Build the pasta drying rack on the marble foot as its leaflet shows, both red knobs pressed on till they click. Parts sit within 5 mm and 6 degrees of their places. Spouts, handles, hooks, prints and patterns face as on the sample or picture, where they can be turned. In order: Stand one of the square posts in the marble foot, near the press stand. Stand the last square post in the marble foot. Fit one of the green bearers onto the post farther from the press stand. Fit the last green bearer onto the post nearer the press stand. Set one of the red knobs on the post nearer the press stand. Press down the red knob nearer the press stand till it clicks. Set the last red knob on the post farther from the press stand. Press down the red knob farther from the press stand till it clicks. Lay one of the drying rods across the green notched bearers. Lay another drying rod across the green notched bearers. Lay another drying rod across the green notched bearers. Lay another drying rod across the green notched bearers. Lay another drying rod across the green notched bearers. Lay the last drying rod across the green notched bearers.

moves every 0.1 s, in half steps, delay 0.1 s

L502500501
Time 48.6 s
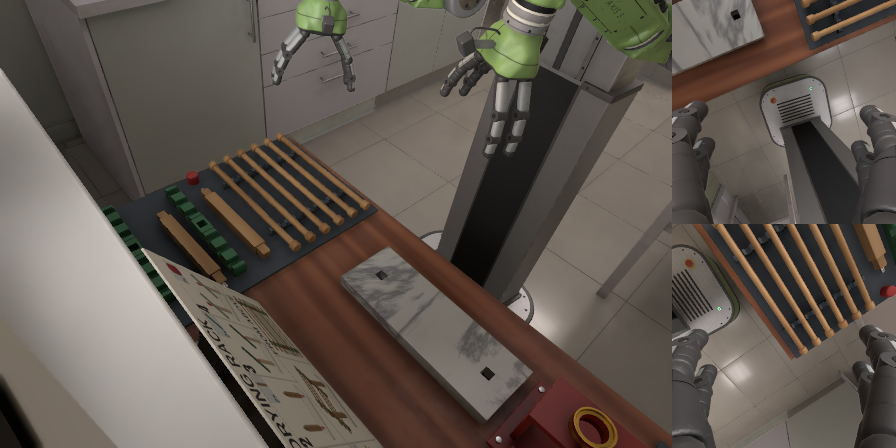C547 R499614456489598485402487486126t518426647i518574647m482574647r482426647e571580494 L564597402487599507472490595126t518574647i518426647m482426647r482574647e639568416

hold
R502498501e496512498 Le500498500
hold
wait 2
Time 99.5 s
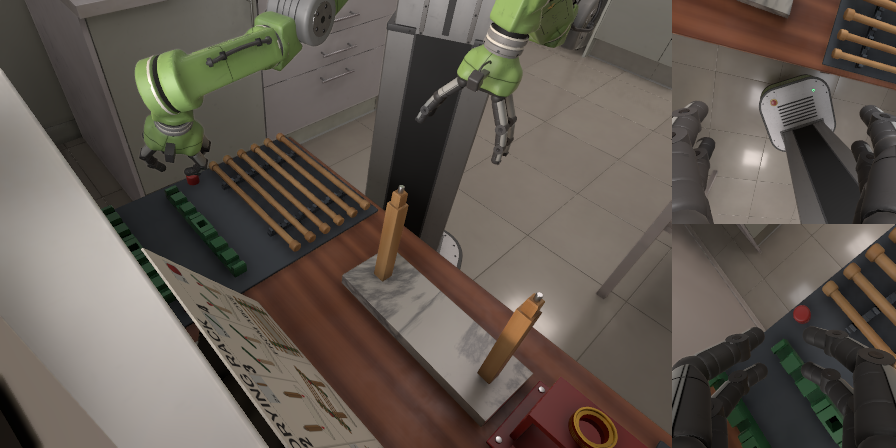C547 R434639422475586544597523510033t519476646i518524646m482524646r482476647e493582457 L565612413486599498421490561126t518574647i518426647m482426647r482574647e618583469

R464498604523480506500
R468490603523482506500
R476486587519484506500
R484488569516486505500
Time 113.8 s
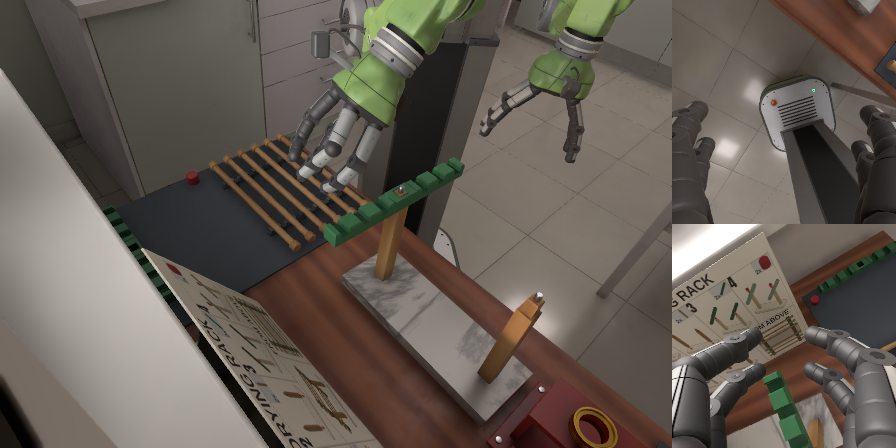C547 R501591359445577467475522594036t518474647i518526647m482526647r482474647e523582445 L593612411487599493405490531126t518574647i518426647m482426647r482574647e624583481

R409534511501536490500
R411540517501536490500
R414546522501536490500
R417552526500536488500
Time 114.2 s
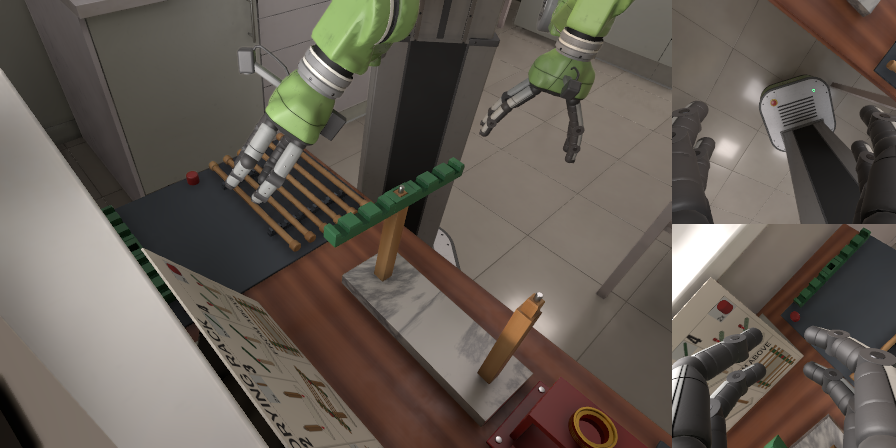C547 R481598361445582482503523597036t518474647i518526647m482526647r482474647e518581441 L593612411487599493405490531126t518574647i518426647m482426647r482574647e624583481

R418556532500536486500
R420560536500536486500
R422564537500536486500
R425568539500534484500
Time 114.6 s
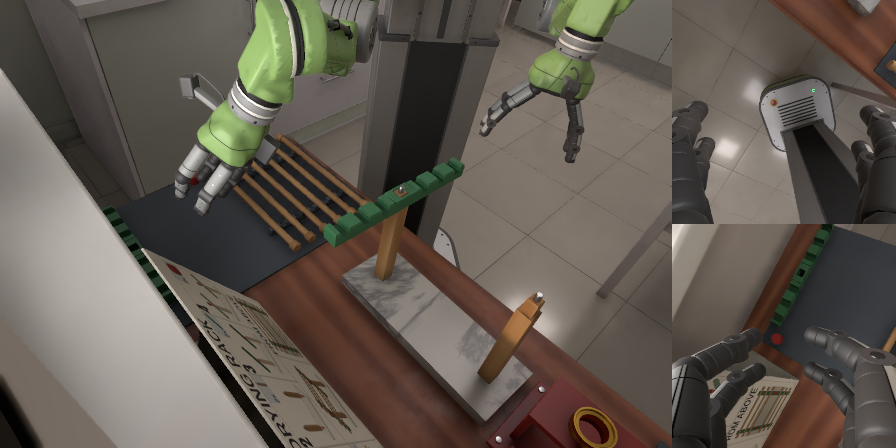C547 R463610367451587497532521593036t518474647i518526647m482526647r482474647e512581438 L593612411487599493405490531126t518574647i518426647m482426647r482574647e624583481

R427572541497532480500
R429574540491530479500
R429574538487526480500
R426570533481522480500
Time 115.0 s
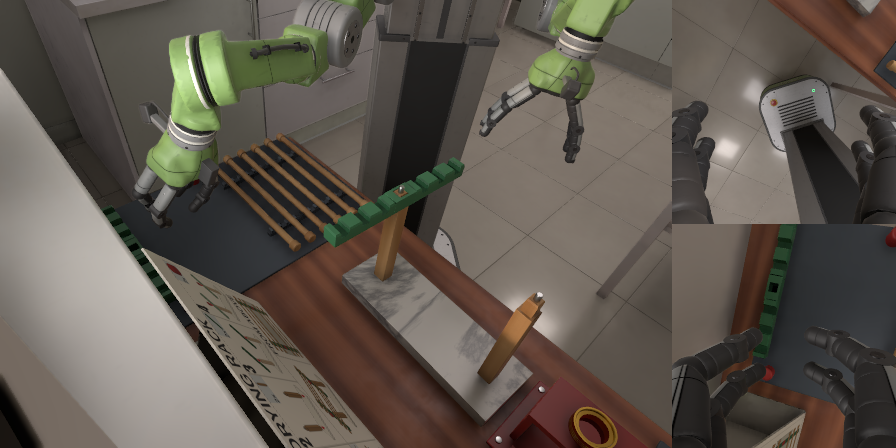C547 R447625375464593508556515581036t518474647i518526647m482526647r482475647e504583438 L593612411487599493405490531126t518574647i518426647m482426647r482574647e624583481

R423564525475518481500
R426552517472514486500
R433538510471508492500
R448524505475504497500
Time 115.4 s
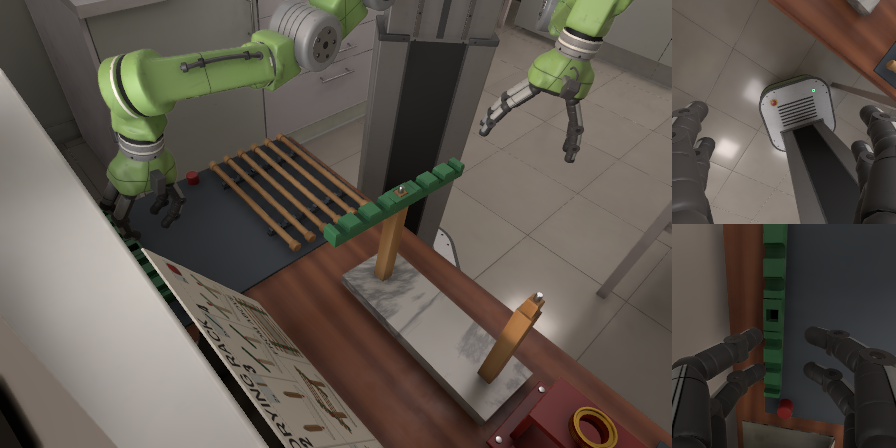C547 R430642381480598496572517567036t518474647i518526647m482526647r482475647e495585440 L593612411487599493405490531126t518574647i518426647m482426647r482574647e624583481

R470518502484502500500
R490512499
R498504500
hold
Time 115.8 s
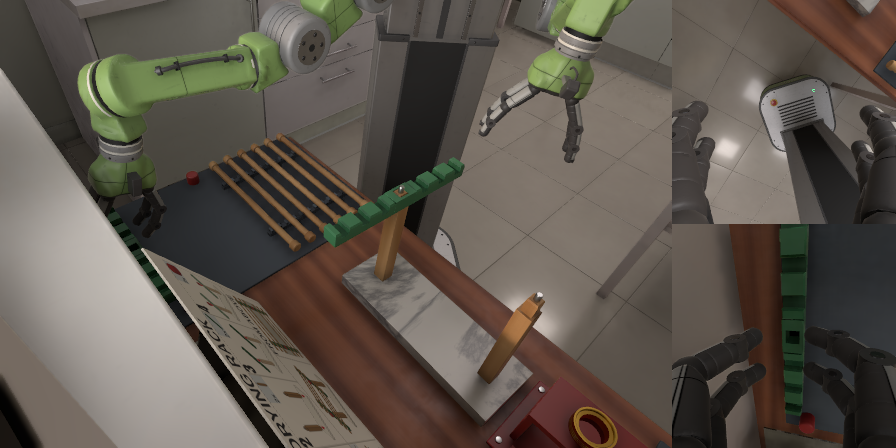C547 R422647381482597485574523563036t518474647i518526647m482526647r482475647e491587441 L593612411488599493405490531126t518574647i518426647m482426647r482574647e624583481

hold
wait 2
R502496500
R504496499
hold
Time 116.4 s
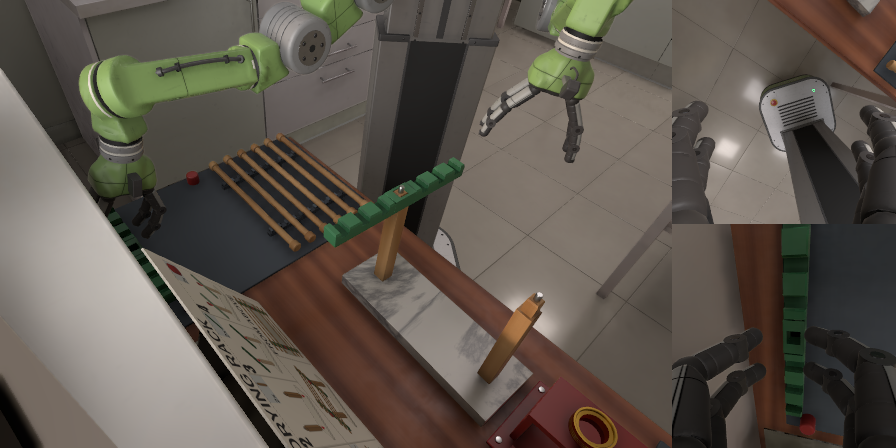C547 R422647381482597485574524563036t518474647i518526647m482526647r482475647e491587441 L593612411488599493405490531126t518574647i518426647m482426647r482574647e624583481

hold
hold
R502506502
R502518502498500500500
R503530504
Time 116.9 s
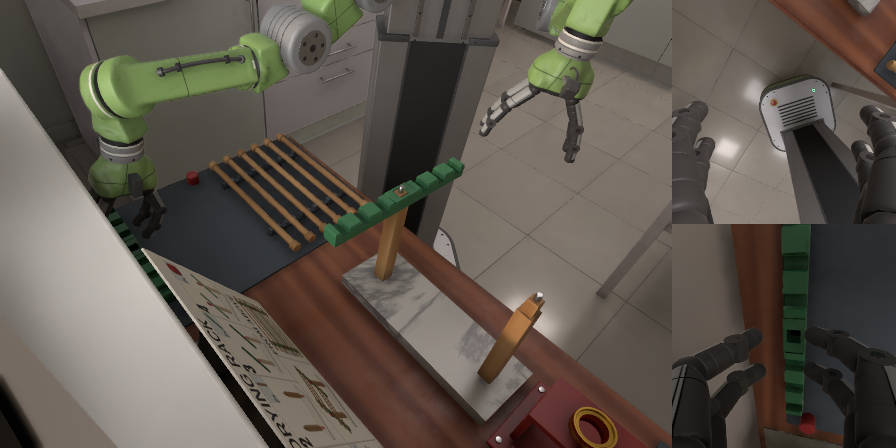C547 R422647381482597485574524563036t518474647i518526647m482526647r482475647e492587441 L593612411488599493405490531126t518574647i518426647m482426647r482574647e624583481

R503538504
R505538503
R502532502
R502524502
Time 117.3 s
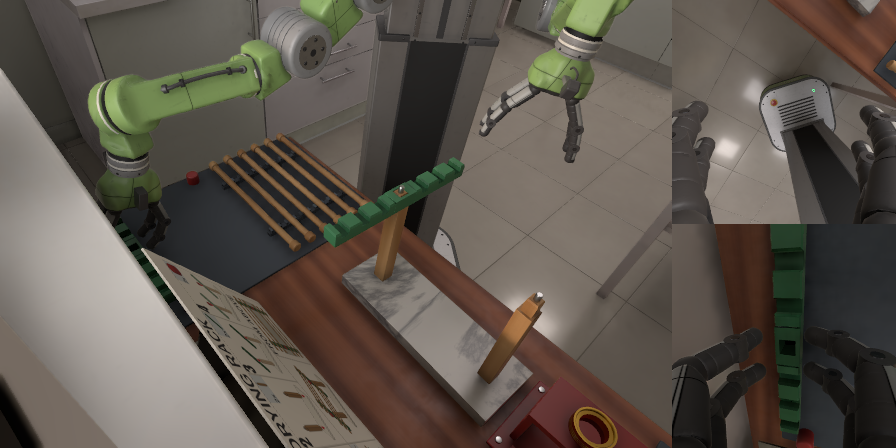C547 R422654381482597484574524563036t518474647i518526647m482526647r482475647e492590442 L593612411488599493405490531126t518574647i518426647m482426647r482574647e624583481

R502518502
R502508502
hold
hold
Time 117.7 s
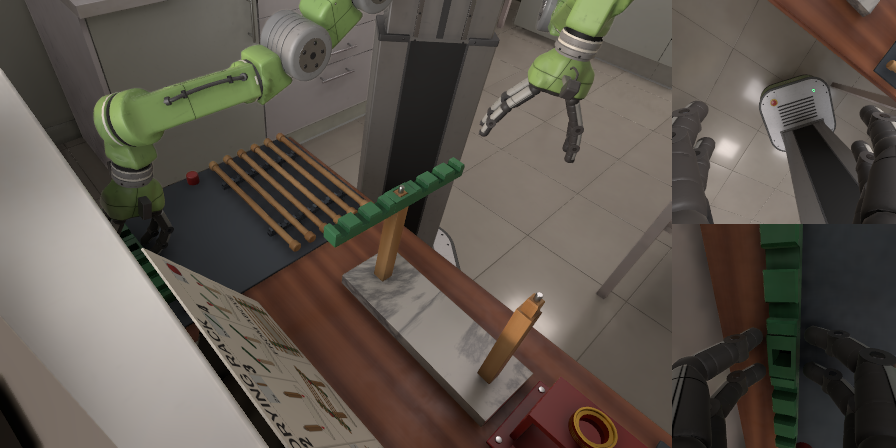C547 R422659381482597484574524563036t518474647i518526647m482525647r482475647e492591442 L593612411488599493405490531126t518574647i518426647m482426647r482574647e624583481

Rt500505500i500495500m500495500r500505500
hold
Rt500505500i500495500m500495500r500505500
Rt500505500i500495500m500495500r500505500
Rt500505500i500495500m500495500r500505500
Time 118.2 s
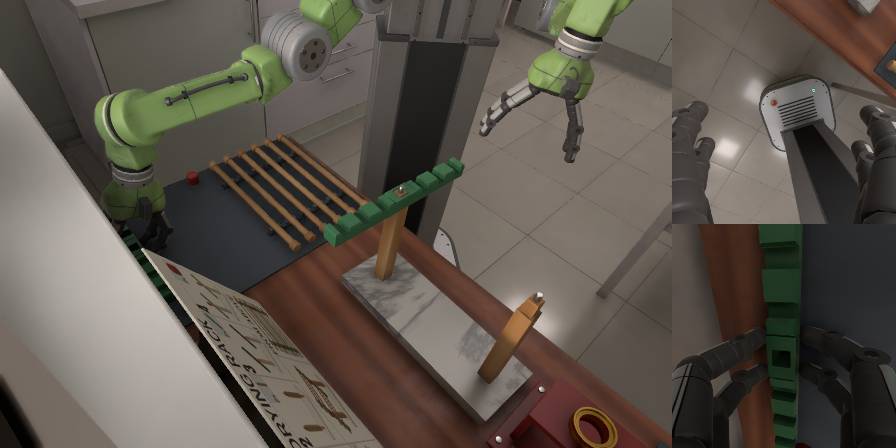C547 R422659381482597484574524563027t518479647i518522647m482521647r482478647e492591442 L593612411488599493405490531126t518574647i518426647m482426647r482574647e624583481

Rt500503499i500495498m500494498r500506498
Rt500512495i500482493m500482493r500518493
Rt500520491i500471486m500471486r500529486
Rt500522490i500468484m500468484r500531484
